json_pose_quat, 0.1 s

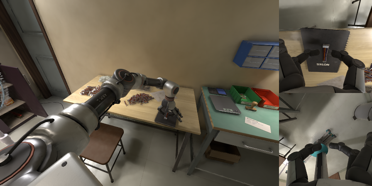R 562 -409 943, -3 -6 -100, -38 -92 7, 18, tips 0 -19 129, 23 103 128, 0 17 130, -23 103 128. L 706 238 802, 0 0 -100, -20 98 0, 28, tips 0 24 129, 23 -103 129, 0 -22 131, -23 -103 129. Base. Camera 122 52 1385, 67 49 -55, 59 -81 0
{"right": {"position": [0.562, -0.409, 0.943], "rotation": [0.031, 0.980, -0.196, -0.011], "gripper": 0.018, "thumb": [0.000, -0.019, 0.129], "index": [0.023, 0.103, 0.128], "middle": [0.000, 0.017, 0.130], "ring": [-0.023, 0.103, 0.128]}, "left": {"position": [0.706, 0.238, 0.802], "rotation": [0.000, 0.103, -0.995, -0.001], "gripper": 0.028, "thumb": [0.000, 0.024, 0.129], "index": [0.023, -0.103, 0.129], "middle": [0.000, -0.022, 0.131], "ring": [-0.023, -0.103, 0.129]}, "base": [0.000, 0.000, 0.000]}

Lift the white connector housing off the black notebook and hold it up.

{"right": {"position": [0.558, -0.417, 0.938], "rotation": [0.033, 0.965, -0.260, -0.010], "index": [0.023, 0.102, 0.128], "ring": [-0.023, 0.102, 0.128]}, "left": {"position": [0.708, 0.238, 0.798], "rotation": [0.000, 0.102, -0.995, 0.000], "index": [0.023, -0.103, 0.128], "ring": [-0.023, -0.102, 0.130]}}
